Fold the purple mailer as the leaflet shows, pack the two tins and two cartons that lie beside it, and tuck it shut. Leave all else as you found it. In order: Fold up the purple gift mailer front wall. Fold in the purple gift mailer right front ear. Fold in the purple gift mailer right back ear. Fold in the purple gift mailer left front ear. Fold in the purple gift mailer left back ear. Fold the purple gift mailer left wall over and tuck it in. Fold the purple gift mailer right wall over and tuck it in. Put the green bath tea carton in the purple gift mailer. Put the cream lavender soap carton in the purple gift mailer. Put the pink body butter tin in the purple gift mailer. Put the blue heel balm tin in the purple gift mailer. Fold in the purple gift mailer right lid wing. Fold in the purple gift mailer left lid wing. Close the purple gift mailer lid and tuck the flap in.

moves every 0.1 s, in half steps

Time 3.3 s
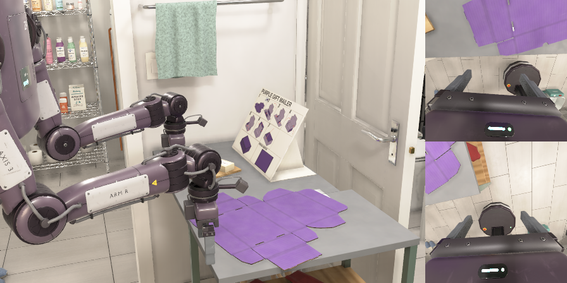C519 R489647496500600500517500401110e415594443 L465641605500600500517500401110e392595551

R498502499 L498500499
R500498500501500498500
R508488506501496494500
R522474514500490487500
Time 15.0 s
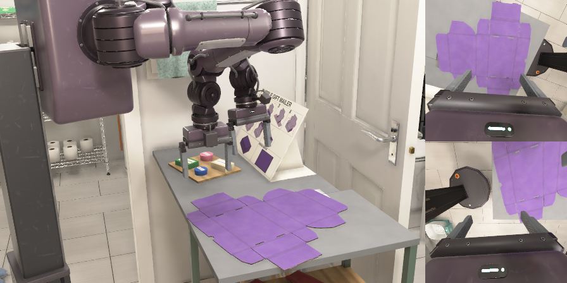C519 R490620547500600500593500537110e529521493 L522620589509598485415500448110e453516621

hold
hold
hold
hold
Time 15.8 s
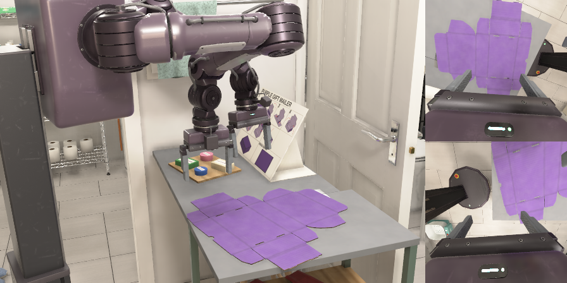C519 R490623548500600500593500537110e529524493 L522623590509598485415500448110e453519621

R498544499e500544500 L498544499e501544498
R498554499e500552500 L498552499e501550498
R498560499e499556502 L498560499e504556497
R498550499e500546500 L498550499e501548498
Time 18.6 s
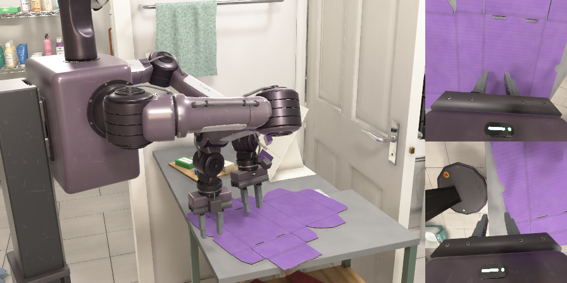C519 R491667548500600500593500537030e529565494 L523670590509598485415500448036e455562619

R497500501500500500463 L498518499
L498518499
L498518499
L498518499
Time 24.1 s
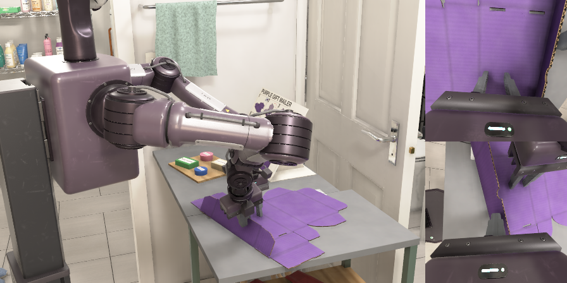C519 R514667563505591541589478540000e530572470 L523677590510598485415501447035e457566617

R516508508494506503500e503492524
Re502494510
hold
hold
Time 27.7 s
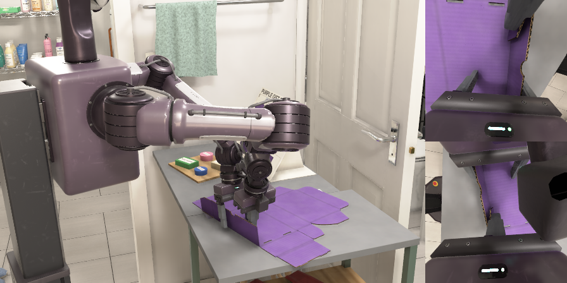C519 R520668560494597524587493550000e531568477 L509677582508598484416498446080e451566624

hold
hold
R509532505499494502500
R523556508499492502500
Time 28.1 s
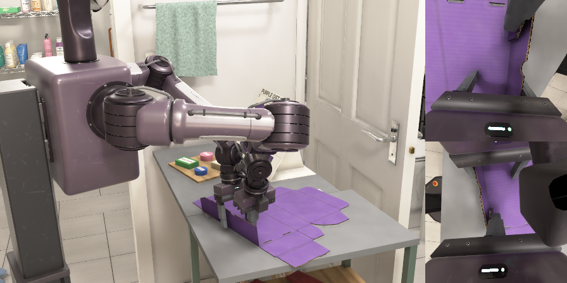C519 R520669561493597524586493551000e531569478 L509677582508598484416498445080e451566624

R520558504
R508534502e497510510 L498510499
R501516498 L496498498
L498488499
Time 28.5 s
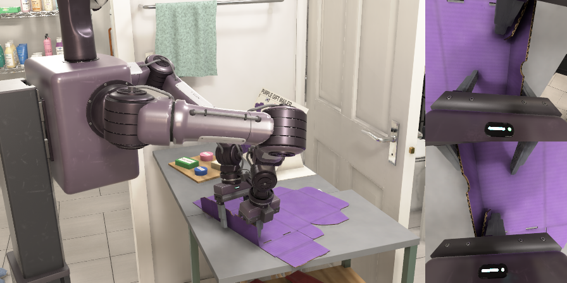C519 R523677562492597524585494553000e530572481 L509676582507598484416497446080e451565623

L510494503498498504500
L519508503499494502500
L513516500
L504516500
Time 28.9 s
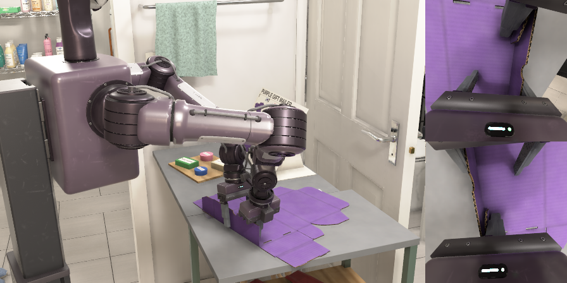C519 R523677562492597524585494553000e530572481 L512676582506598484418496443079e452566622

hold
hold
hold
R498472495 L500516500
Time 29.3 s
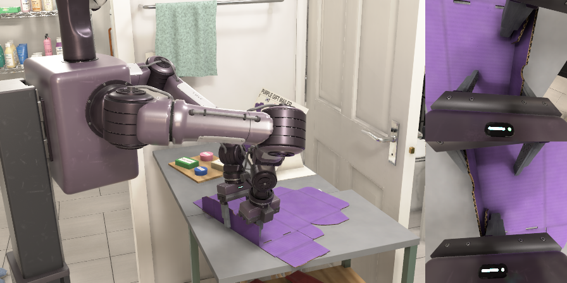C519 R523676561492597523585494553000e530572481 L512677582507598484418497443079e452566622

R501438494 L498518499
R519434499496496498500
R542450497493492496500 L496518500
R567454497489490494500
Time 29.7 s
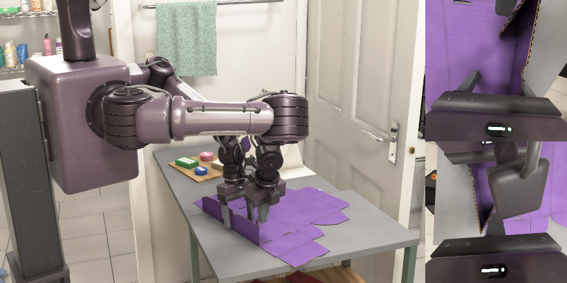C519 R529663561493598520583494556000e531565479 L512677582508598485418498443079e452566622

R585456493487488495500e498460529
R596478485485486494500e495466540
R601504481484486492500 Le506508494
R603518480484486492500
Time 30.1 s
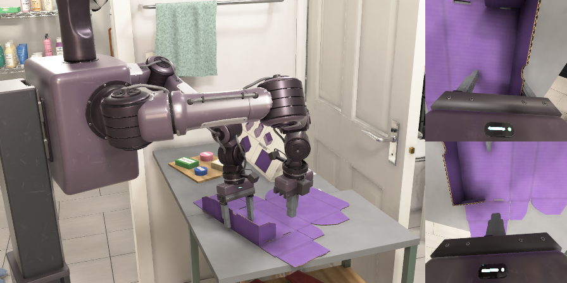C519 R550659557497600508576497565000e530558487 L512677582508598485418498443079e452566622

R602528482486486492500
R590548489488490496500
R578564498491494495500
R554568506496496495500
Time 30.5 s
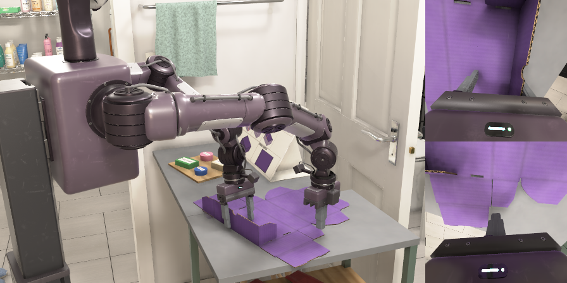C519 R569670556499600500571501570000e525566503 L512677582508598485418498443079e452566622

R530564511
R510548512e465558545
R496528512
R492514511
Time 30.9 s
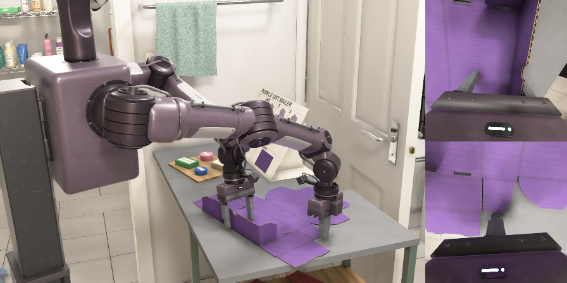C519 R571678558500600500571500571000e519577513 L512677582508598485418498443079e452566622

R491508513
hold
R491506509 L496518498
hold
hold
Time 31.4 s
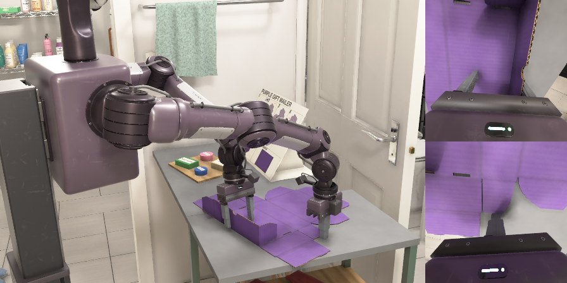C519 R571678558501600499571500570000e518578514 L512677582508599485418498443079e452566622

R489508503508498493500
R490502506516498483500
R491494509519498476500
R490488510520498475500
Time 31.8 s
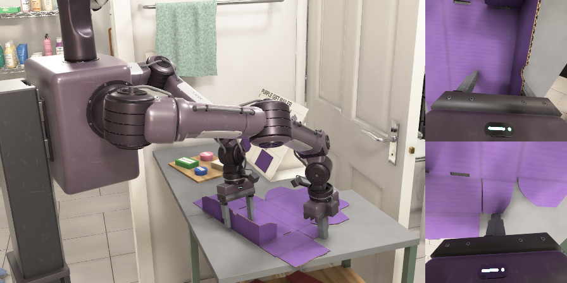C519 R571677559514599507570485570000e526573499 L512677582508599485418498443079e452566622

R489486512525500475500
R488488514530502477500
R486492513530504486500
R484494512524504501500
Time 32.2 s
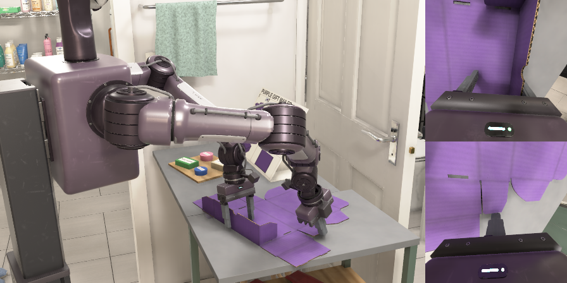C519 R570674560531592525566460563000e530571482 L512677583509599485418499443079e452566622

R493498505520504509500
R498498504519504510500
R496500503518504512500
R496500503516504513500
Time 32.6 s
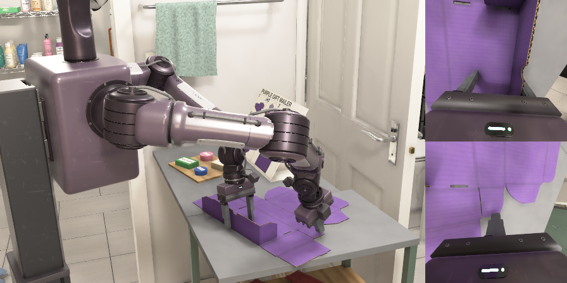C519 R569673561526589537571456555000e530573475 L512677583509599485418498443079e452566622

R496498503516502513500
R497496505517502511500
R496498503516504513500
R495498504516504513500
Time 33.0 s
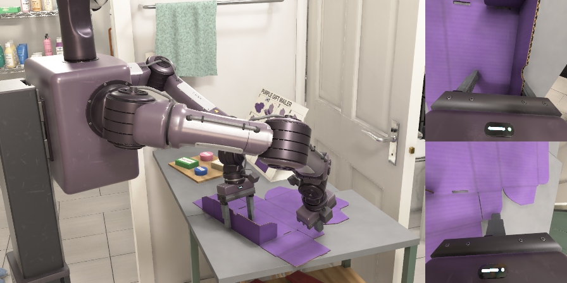C519 R568672562518586547577457548000e529575470 L512677583509599485418498443079e452566622

R497498505516504513500
R497496505516504513500
R493490510513502509500
R487480520
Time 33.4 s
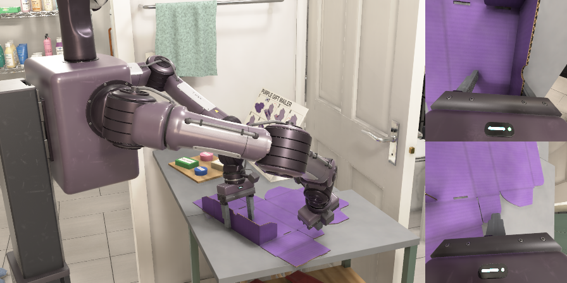C519 R567671563512582556582459541000e529577466 L512677583509599485418498443079e452566622

R479478532495500504500
R473482538485498508500
R474490541476496510500
R472498540471494512500
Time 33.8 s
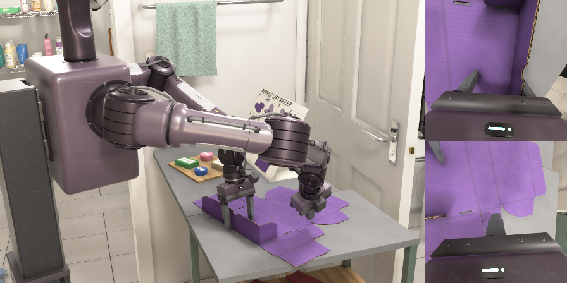C519 R562667571507587549583468546000e530574475 L512677583509599485418498443079e452566622

R472506540471494512500
R472514540471496512500
R474524536471496512500
R478532529474494511500
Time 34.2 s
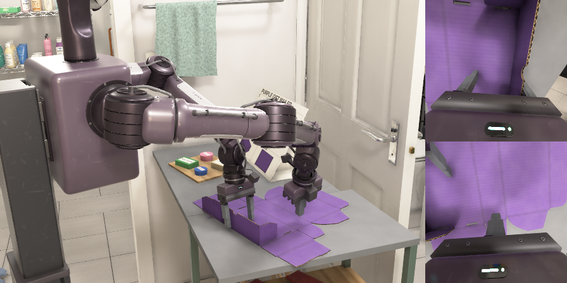C519 R556669580497596528583487554000e526573499 L512677583509599485418499443079e452566622

R483536523476496510500
R488534514480498508500
R494520511489498503500
hold
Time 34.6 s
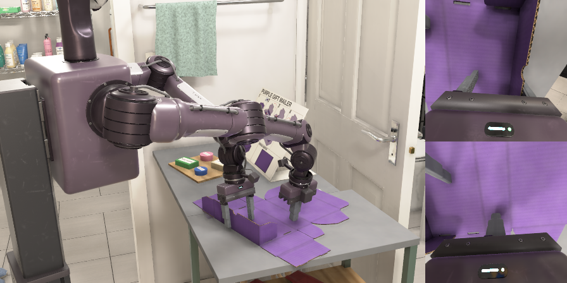C519 R553675584490598515582500557000e512579522 L512677583509598485418498443079e452566622

R503502499
hold
hold
hold
hold
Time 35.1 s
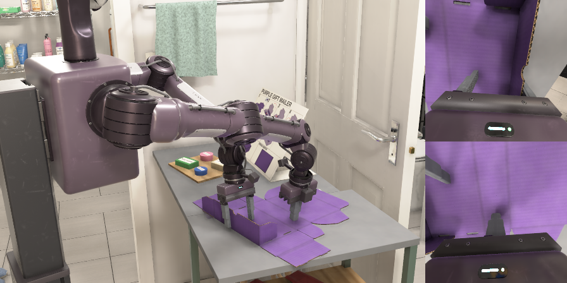C519 R553675584490598515582500557000e511579523 L512677583509598485418498443079e452566622

R500504496
hold
hold
hold
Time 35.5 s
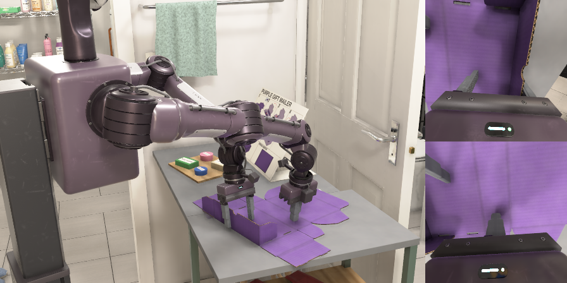C519 R553676583490598515582499557000e512579522 L512677583509598485418498443079e452566622

R508482486496496498500 L493520496
R521464468493492496500 L490520497
R537468447492488494500 L490522497
R546486431489486492500
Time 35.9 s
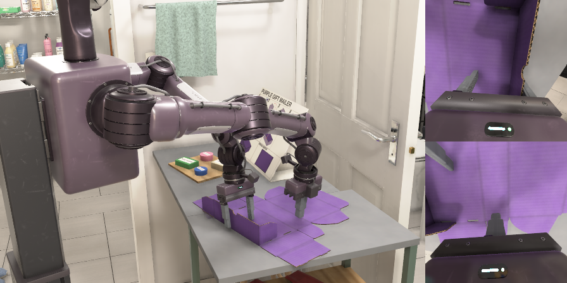C519 R558670577493599510579499562000e517574517 L512677583509598485418499443080e452566623

R554496424489486492500
R554502424490488493500
R547512432492490494500
R537522447492490494500
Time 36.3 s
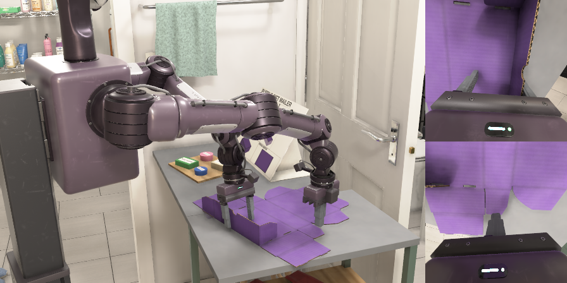C519 R570670561498600502572500569000e521572511 L512677583509598485418499443080e452566623

R519532469
R506538489
R500534500e485522515
R495524504e488516514
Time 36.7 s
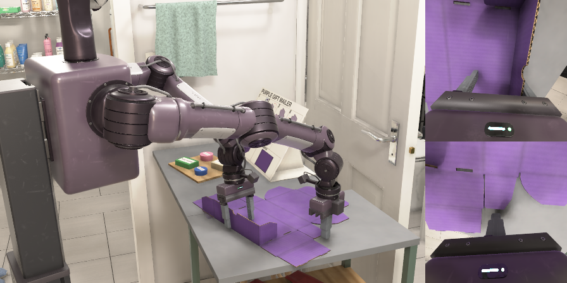C519 R572677557500600500571500571000e519577513 L512677583509598485418499443080e452566623

R496512507
R494506508
R491506513
R487506516
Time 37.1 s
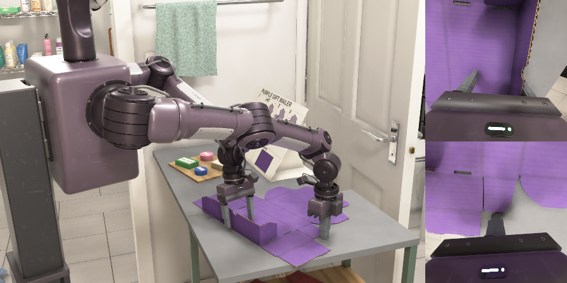C519 R571678559500600500571500571000e517579515 L512677583509598485418499443080e452566623

hold
hold
L491520495
R493504505e505500496 Le505512496
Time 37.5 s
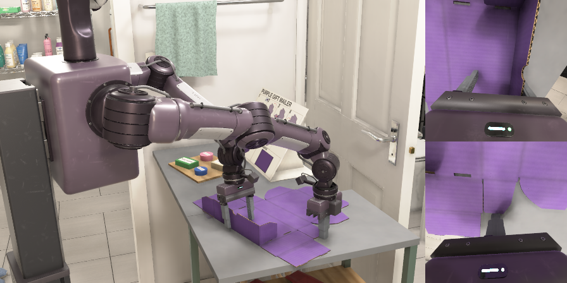C519 R571678559501600499571500570000e517579515 L512677583509599485418499443080e452566623

Re512500490 L491518495e504516497
Re514504487 Le500522500
Re514508487 Le499524502
Re514508487 Le499524502
